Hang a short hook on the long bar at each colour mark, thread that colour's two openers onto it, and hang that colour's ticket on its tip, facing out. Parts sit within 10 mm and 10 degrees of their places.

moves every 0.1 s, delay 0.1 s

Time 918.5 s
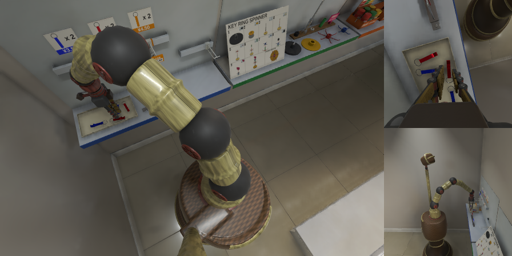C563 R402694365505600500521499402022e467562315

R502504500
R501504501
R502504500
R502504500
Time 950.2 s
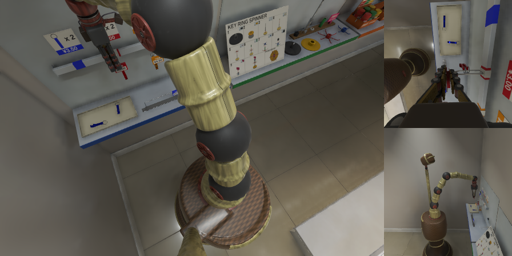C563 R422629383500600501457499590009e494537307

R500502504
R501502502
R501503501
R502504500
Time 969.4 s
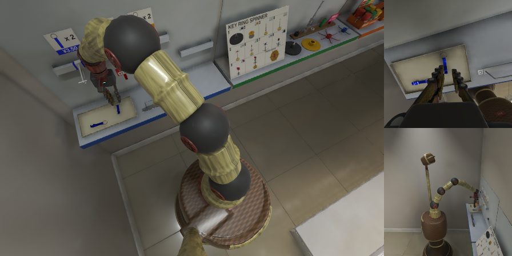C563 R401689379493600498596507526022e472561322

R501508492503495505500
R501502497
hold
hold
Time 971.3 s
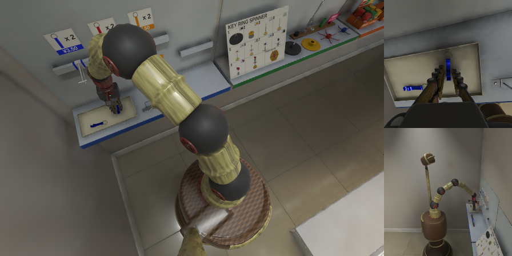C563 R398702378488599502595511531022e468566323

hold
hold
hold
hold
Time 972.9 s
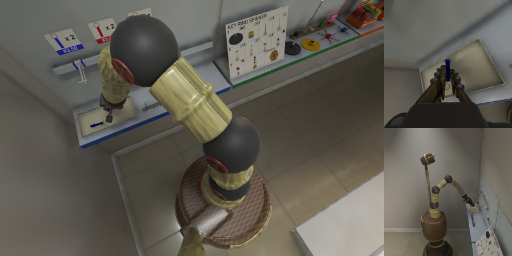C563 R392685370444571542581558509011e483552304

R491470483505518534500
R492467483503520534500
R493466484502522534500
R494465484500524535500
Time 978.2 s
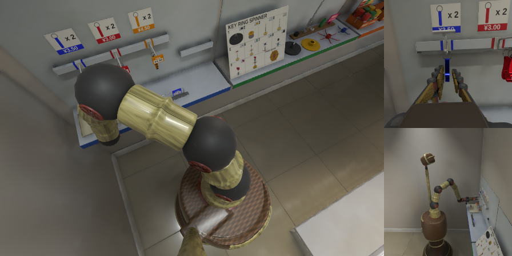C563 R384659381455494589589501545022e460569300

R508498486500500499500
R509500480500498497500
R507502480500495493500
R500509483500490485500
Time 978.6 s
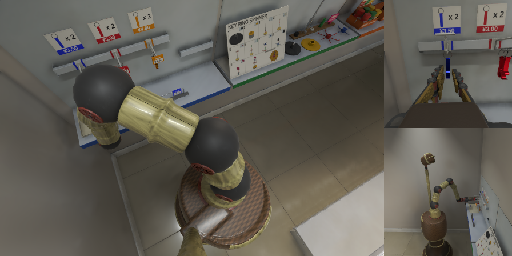C563 R387660375453496588588498547022e462567297

R492516486499484476500
R487521489497480471500
R486523489496478470500
R486524488494476471500
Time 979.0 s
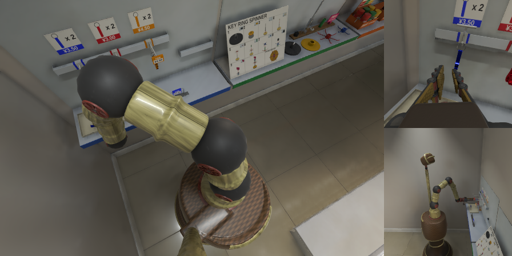C563 R382667369436516575570472565022e469560299

R486525487491476471500
R487524487489478471500
R489524487488480471500
R491521489488483469500
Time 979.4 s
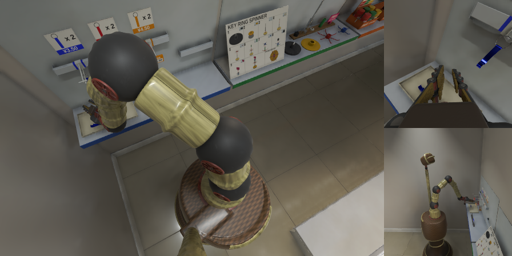C563 R376678364430551550532461586022e474553302

R492518490489485468500
R493514490489487468500
R495513490489488468500
R495510491489488468500
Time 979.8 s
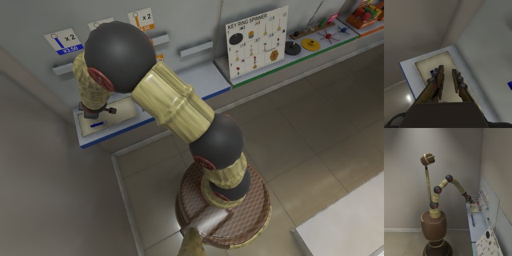C563 R373686360453584527497468595022e469554305

R495509490488487470500
R497507491488488474500
R498505493489490478500
R500502495492493485500
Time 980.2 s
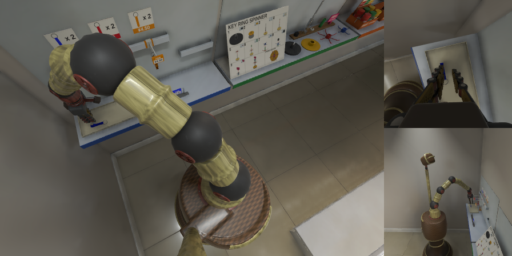C563 R372690356488599507472490595022e457565310

R500501496495496491500
R501499497498498496500
R501498499
hold
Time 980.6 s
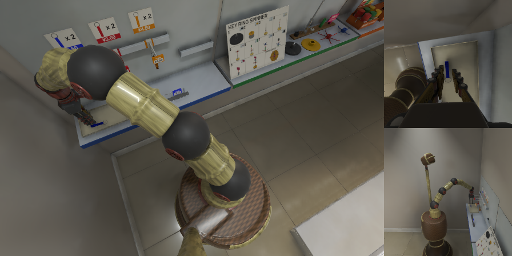C563 R372691355500600500466500594022e453569311

hold
hold
hold
R500499500
hold
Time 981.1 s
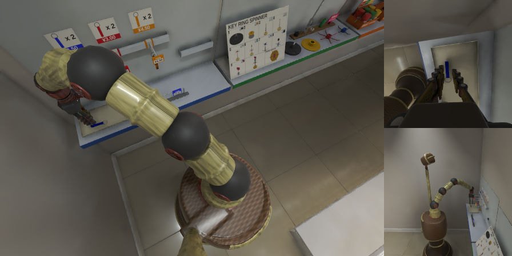C563 R371691355500600500466499594022e453569312

R501499500
hold
hold
R502503499
R502510498
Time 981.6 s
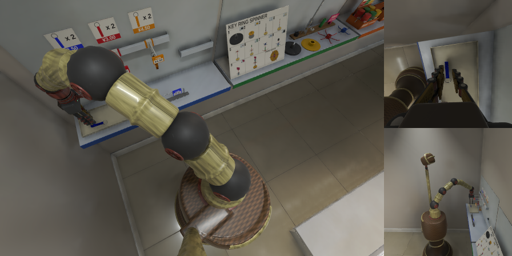C563 R371692355499600500466499594022e453570312

R502517497500499500500
R502518498
R502515499500499500500
R502511499
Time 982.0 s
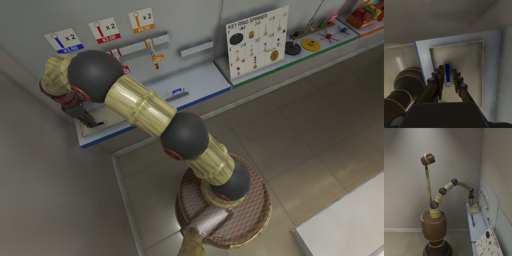C563 R372700355500600500465500594022e451573313

R501507500
R501505500500500500478
R501502500
R502501499
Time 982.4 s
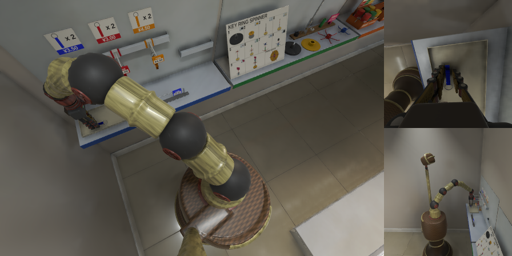C563 R372703355500600500465500594022e450575313

hold
hold
R501498500
hold
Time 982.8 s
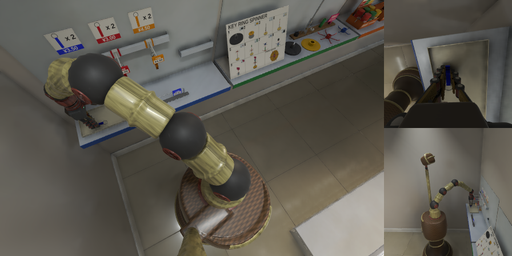C563 R372703355500600500465500594012e450575313

hold
hold
hold
hold
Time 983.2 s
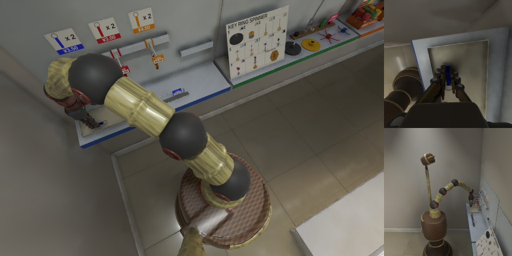C563 R372703355500600500465500594011e450575313

R502497500
hold
hold
hold
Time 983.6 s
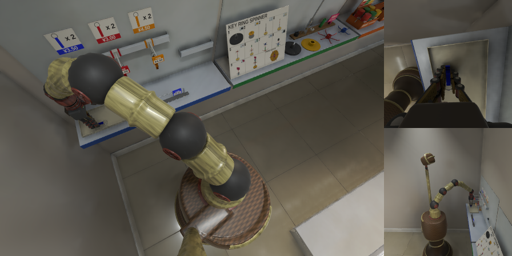C563 R372703355500600500465500594011e450575313

R501490499
R502482500500501501500
R503476500502505505500
R506477501505510510500
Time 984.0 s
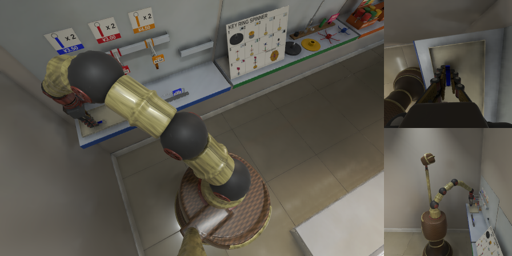C563 R372698355498600501467498595011e453570312

R509477503507518518500
R511477504508524525500
R512476505507527529500
R512476505505526529500
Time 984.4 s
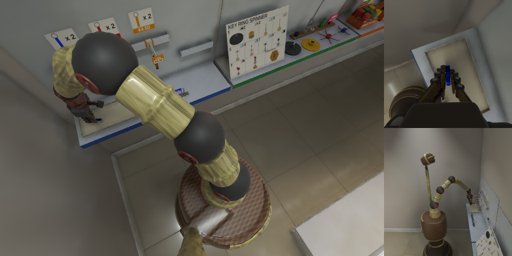C563 R375689356469594516500483599011e467555306

R509482504502520522500
R506489502501512514500
R503492502500508509500
R503491501500507509500
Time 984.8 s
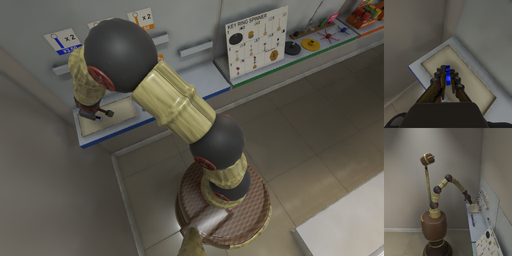C563 R377684358452584527525484595011e474550302

R505490501500507509500
R506490501500507509500
R506491502500507509500
R505490503500507510500
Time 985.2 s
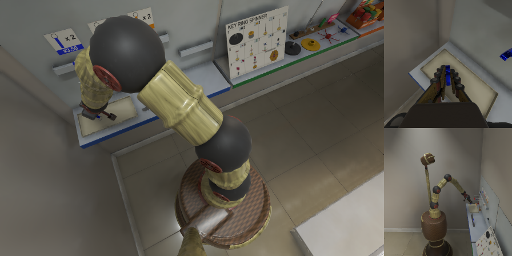C563 R378680358445577532537488592011e478549301

R506491502499507511500
R506490502499507511500
R507490501499508511500
R507489502499508512500
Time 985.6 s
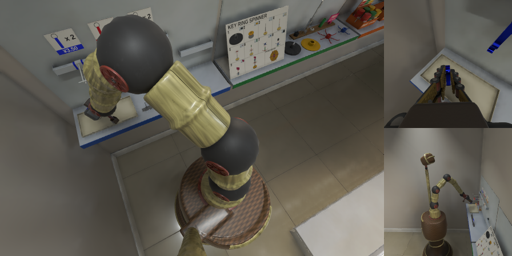C563 R380677359437568537547496588011e481548300

R507489501499508512500
R510484503498512517500
R514475504497518525500
R520469505496524531500
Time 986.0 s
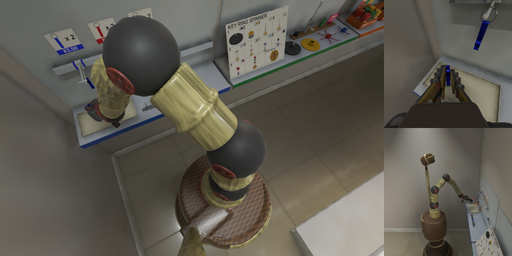C563 R385670360429550550563516576011e484547297

R522466506496527533500
R523466507496528533500
R523467507495528534500
R524468506494526535500
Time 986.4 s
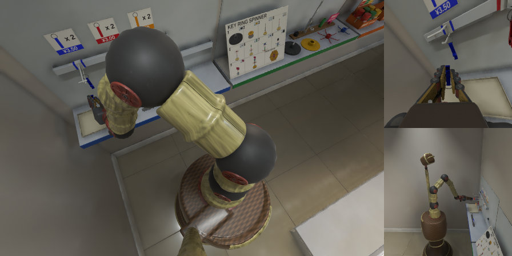C563 R392658363434525571572548550011e484549292

R523469505494524536500
R522473504494521533500
R518477502495517529500
R513482502497513522500
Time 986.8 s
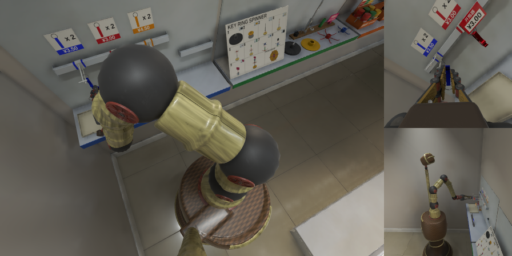C563 R401647364450505587553581526011e482551288

R509489501498509515500
R505494500499504509500
R503496500
R502497500500500501500
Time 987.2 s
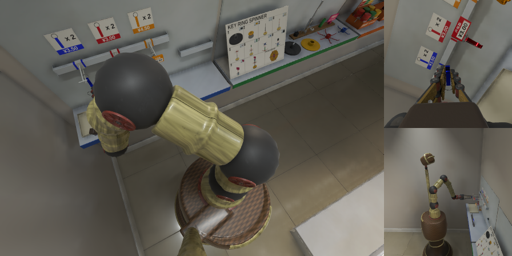C563 R403645365457500590542588521011e481552287

hold
hold
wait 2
R502498500499500501500
R502497501497500506500
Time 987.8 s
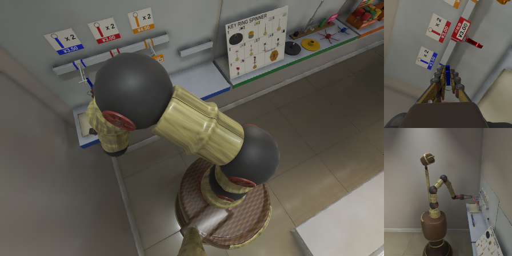C563 R403645365457500590542589520011e481552287

R502494504494500512500
R501491509492500516500
R499490515492500516500
R495492518495500511500
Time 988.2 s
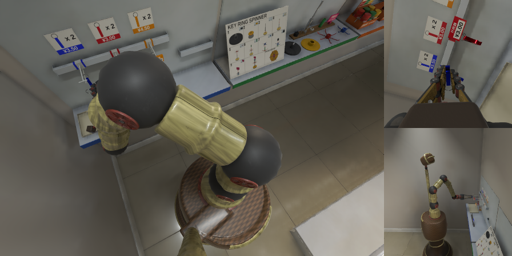C563 R402642368457500590524596511011e483551288

R492495520
R492499518499500502500
R494501516497500505500
R497507512492500516500
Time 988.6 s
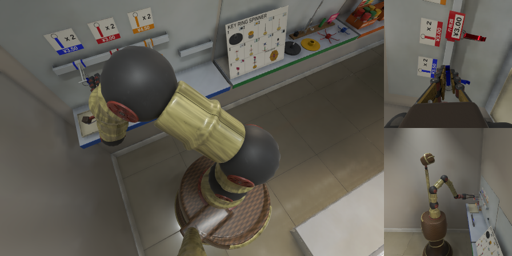C563 R399642375457500590519598509011e481553291

R498512509488500527500
R498517506484500534500
R496517505482500537500
R494516502481500539500
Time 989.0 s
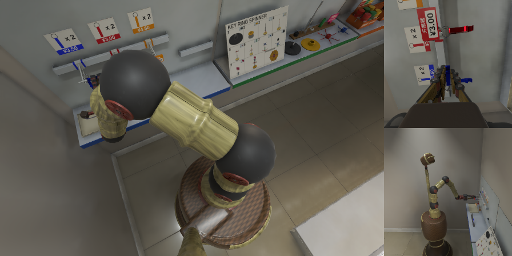C563 R397648379457500590481598491011e478559294

R492514500481500540500
R489512499482500540500
R488511498481500540500
R487510497481500540500
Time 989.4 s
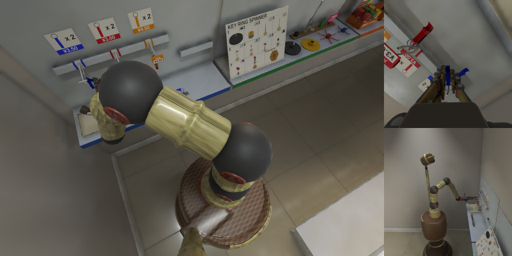C563 R393654379457500590433567469011e473565295

R486507496482500539500
R487506496484500534500
R489505497486500528500
R493504498490500520500
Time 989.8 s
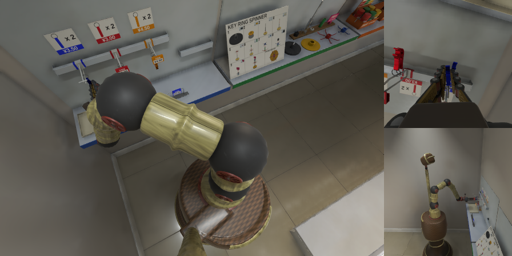C563 R388658378458500591411517458011e471570294

R496503498494500512500
R499501498
R500499499500499502500
hold
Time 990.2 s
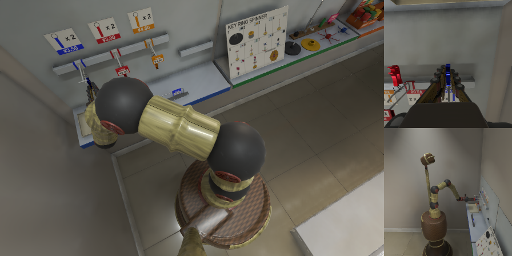C563 R385659377458501591409500458011e470572294

R502498500500500500500
hold
hold
hold
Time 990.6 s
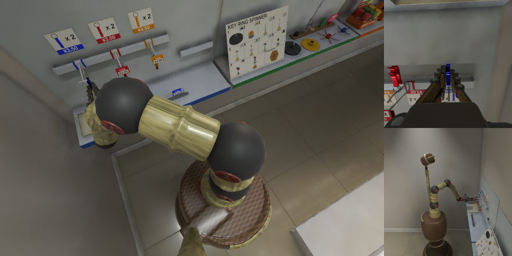C563 R385659377457500590410500457011e470572294

R501499500
R501500500
hold
R501498500
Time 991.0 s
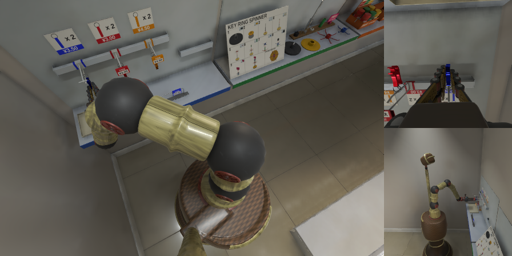C563 R385660377457500591409500457011e469572294

hold
R502498499
hold
hold
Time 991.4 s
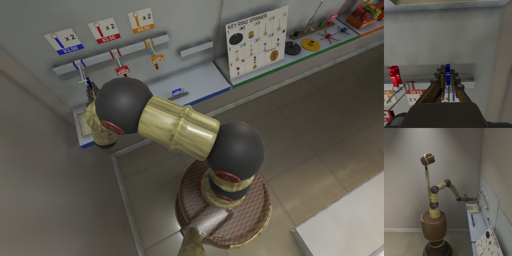C563 R385660377457500590410500457011e470572294

hold
R501498500500500500511
hold
hold
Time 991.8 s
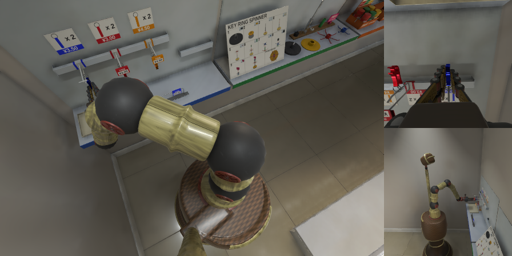C563 R385660377457500590410500457011e470572294

hold
hold
R502498500
hold
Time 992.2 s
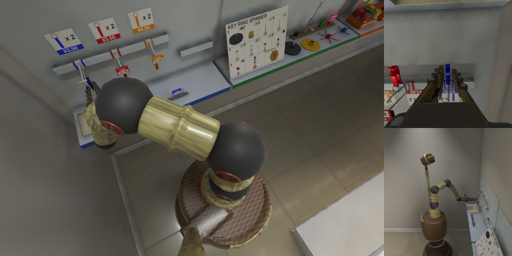C563 R385660377457500590410500457022e470572294

R504498495
R507498487
R513499484500499498500
R519501486501498494500
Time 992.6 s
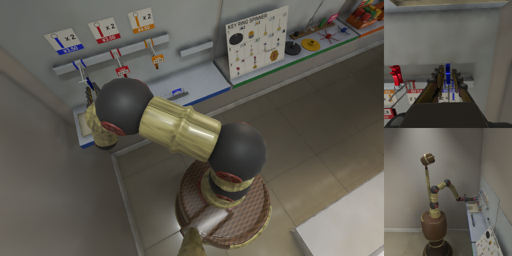C563 R387660374457501590410501457022e471570292

R529504496502495485500
R540509506503491474500
R551513514503488466500
R559517517502485461500
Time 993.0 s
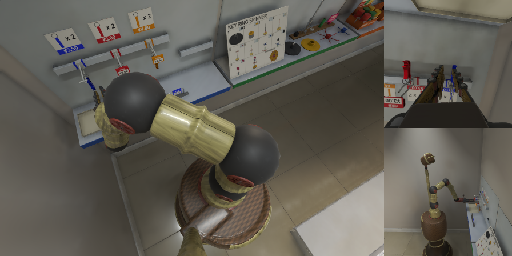C563 R399663374450510586417525449022e483562294

R563519518500485461500
R564519519498485463500
R564519519496486465500
R564517520493488467500
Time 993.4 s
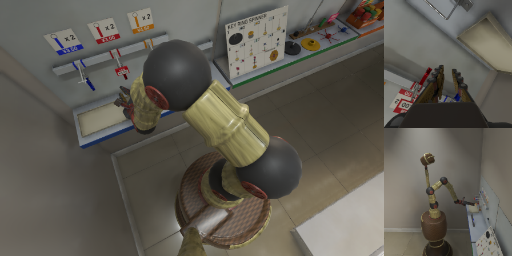C563 R424671381445539574454560435022e501551297

R565515520490490467500
R566512521487491466500
R558509519487493470500
R544506515488494477500
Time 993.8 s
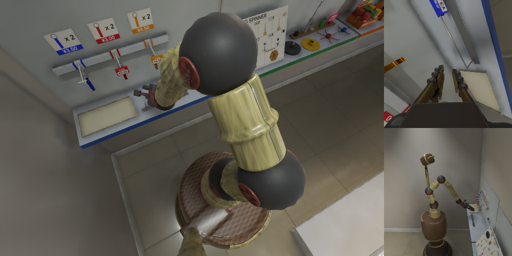C563 R450678389461571559495562422022e512543298

R534504512488495482500
R533503512489495483500
R538503515486494483500
R542504518482491482500
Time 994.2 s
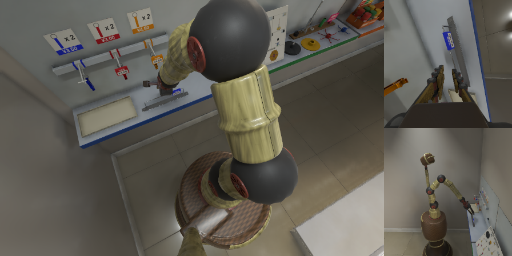C563 R467680394480589540519544412022e513541303

R536502519479488485500
R527501517478488490500
R515500513482490495500
R506499509487492497500
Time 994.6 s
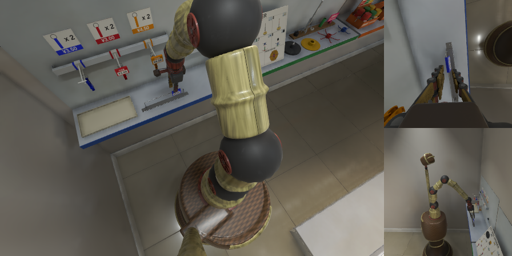C563 R479682400491599510539513409022e512544317

R501499504493495498500
hold
R499498499
hold
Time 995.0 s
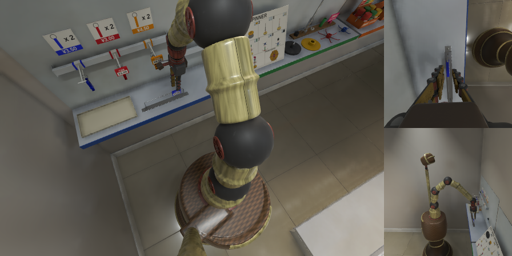C563 R480682401492600503543506410022e512546321

hold
hold
hold
R499500499
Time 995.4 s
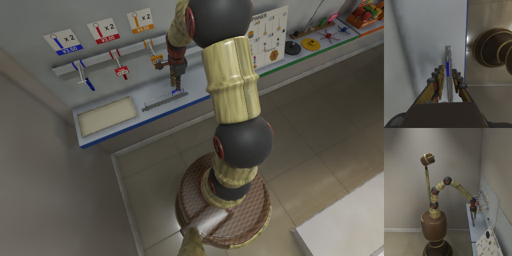C563 R480682402492600504543507410022e512546321

R498500499
R499500499
hold
hold
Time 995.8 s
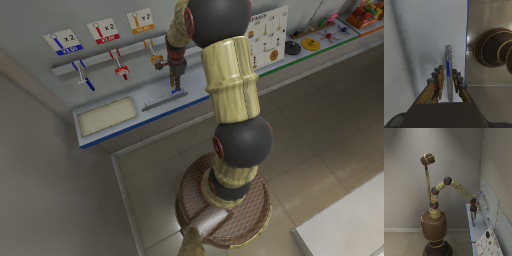C563 R479682402492600504543507410022e511546322

R501504499
R501511500
R500517500
R499517500
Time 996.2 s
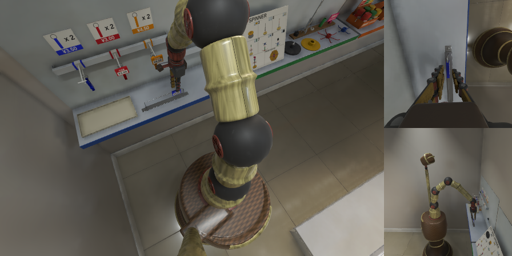C563 R479686402492600504543507410022e510548324

R499513499
R500509499
hold
R500500499
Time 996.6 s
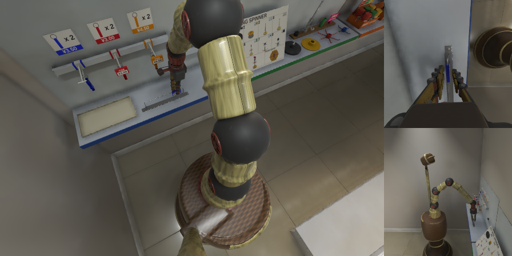C563 R479691402492600504543507410022e510550326

hold
R500499499500500500486
hold
hold
hold
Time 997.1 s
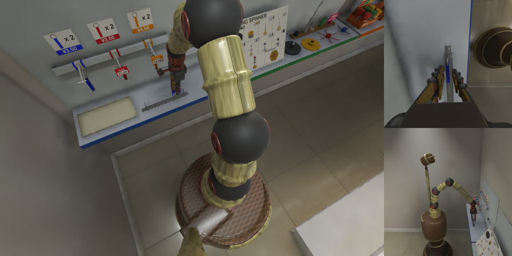C563 R479691402492600504543507410022e510550326

hold
hold
hold
hold
